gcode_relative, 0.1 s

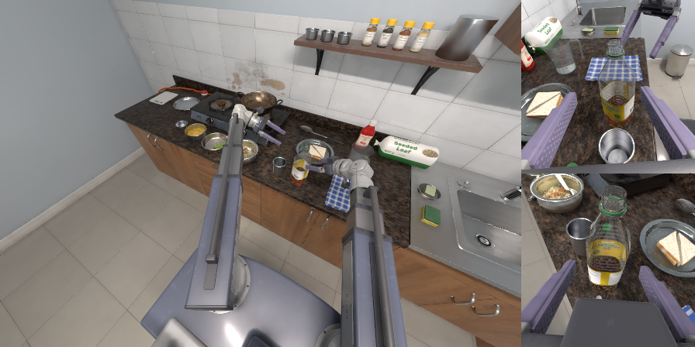R 649 90 1084, 43 67 -60, 84 -54 0, 80. L 688 296 1131, 16 -90 -40, -98 -18 0, 80. Camera 28 39 1685, 56 32 -77, 49 -87 0

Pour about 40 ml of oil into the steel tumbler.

T1 G91 G1 X11.1 Y16.7 Z-0.2 A0.2 B0.1 C-0.2 S80.0
T2 G91 G1 X-0.2 Y0.5 Z0.0
